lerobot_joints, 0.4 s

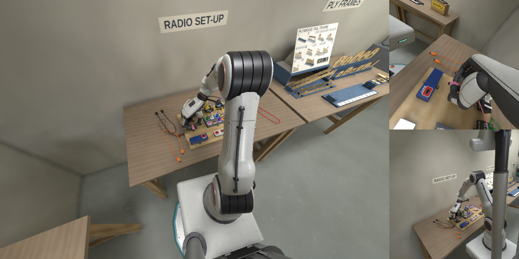R joints 11 26 106 -121 -89 87, 487 27 54, -21 -3 -98, -10 99 0, 0, tips 25 53 154, 26 82 155, 9 62 90, -14 60 80, -31 59 73. Torso joints 508. Base. Camera 13 138 715, 57 -14 -81, -25 -97 0
{"j1.pos": 10.7, "j2.pos": 26.1, "j3.pos": 105.5, "j4.pos": -121.0, "j5.pos": -88.5, "j6.pos": 87.0, "grip.pos": 0, "thumb_x.pos": 25.3, "thumb_y.pos": 53.0, "thumb_z.pos": 153.7, "index_x.pos": 25.8, "index_y.pos": 81.6, "index_z.pos": 155.0, "middle_x.pos": 9.4, "middle_y.pos": 62.3, "middle_z.pos": 90.3, "ring_x.pos": -14.0, "ring_y.pos": 59.8, "ring_z.pos": 80.2, "little_x.pos": -31.0, "little_y.pos": 59.0, "little_z.pos": 72.7, "t1.pos": 507.8, "forward.pos": 0.0, "left.pos": 0.0, "turn_left.pos": 0.0}

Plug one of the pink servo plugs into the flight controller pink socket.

{"j1.pos": 16.1, "j2.pos": 14.8, "j3.pos": 112.3, "j4.pos": -119.5, "j5.pos": -83.5, "j6.pos": 72.8, "grip.pos": 0, "thumb_x.pos": 27.2, "thumb_y.pos": 74.2, "thumb_z.pos": 142.0, "index_x.pos": 29.8, "index_y.pos": 62.9, "index_z.pos": 144.1, "middle_x.pos": 9.4, "middle_y.pos": 62.9, "middle_z.pos": 89.0, "ring_x.pos": -14.1, "ring_y.pos": 61.1, "ring_z.pos": 79.6, "little_x.pos": -30.8, "little_y.pos": 59.4, "little_z.pos": 72.0, "t1.pos": 507.8, "forward.pos": 0.0, "left.pos": -0.1, "turn_left.pos": 0.0}
